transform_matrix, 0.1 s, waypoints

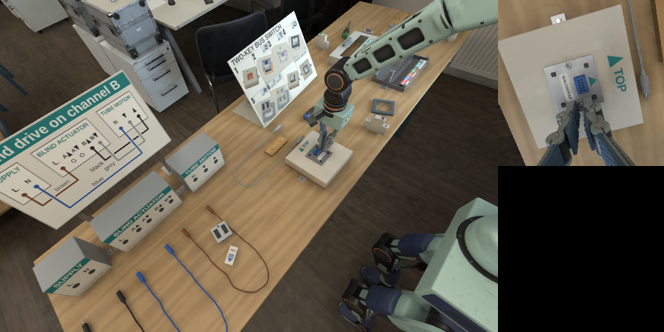R 501 -95 76, 0 0 -100, 100 0 0, 8. Base. Camera 284 413 743, 45 -34 -83, -72 -68 -12
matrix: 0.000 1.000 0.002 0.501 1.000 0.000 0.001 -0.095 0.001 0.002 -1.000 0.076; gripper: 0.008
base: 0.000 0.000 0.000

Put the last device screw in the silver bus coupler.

matrix: 0.012 1.000 -0.004 0.500 1.000 -0.012 0.004 -0.095 0.004 -0.004 -1.000 0.087; gripper: 0.000
